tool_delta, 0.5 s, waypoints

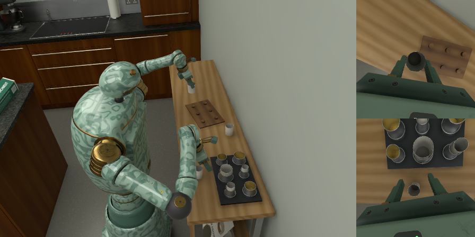R 73 928 846, 36 93 10, 25 0 -97, 63. L 26 889 1476, 33 94 12, 34 0 -94, 48. Base. Camera 1028, -4 62 79, 100 6 0

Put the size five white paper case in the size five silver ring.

R461484498500499500500 L500624499496499510498
